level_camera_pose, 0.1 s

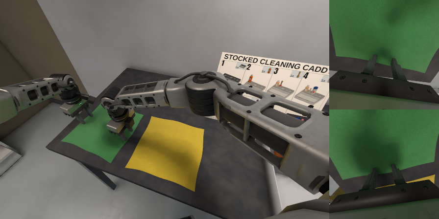R -165 498 319, 0 100 0, 38 0 93, 40. L -378 498 408, 0 100 0, -38 0 -93, 40. Base. Camera 512, 0 73 68, 100 0 0
R459625330500600500538500593040 L405625352500600500462500407040 B500500500

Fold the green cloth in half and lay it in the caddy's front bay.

R459626330500600500538500593040 L405626352500600500462500407040
